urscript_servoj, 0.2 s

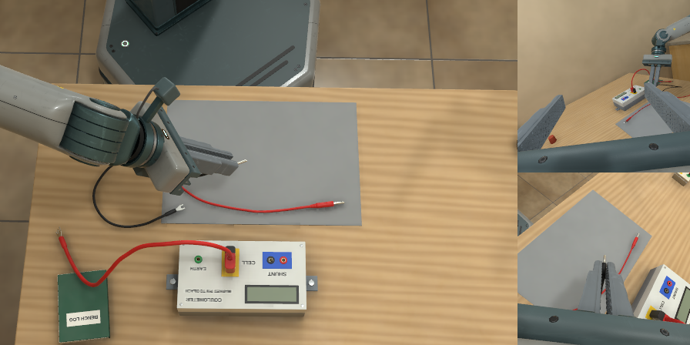R joints 74 81 -83 113 -69 51 -62, 535 -360 884, 26 58 -77, 96 -19 18, 8. L joints 31 23 -4 129 -97 69 -25, 559 78 1101, 37 -92 -7, -92 -36 -16, 128. Torso joints 643. Camera 912 -635 1997, -28 25 -93, 63 77 2
servoj([1.2883, 1.4176, -1.4572, 1.9702, -1.2008, 0.8891, -1.0784]) # right
rq_move(240) # right
servoj([0.5395, 0.4061, -0.0621, 2.2461, -1.6886, 1.2119, -0.4308]) # left
rq_move(0) # left
set_torso([0.643])

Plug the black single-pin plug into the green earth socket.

servoj([1.3546, 1.3929, -1.4287, 1.9609, -1.3154, 1.0491, -1.1337]) # right
rq_move(255) # right
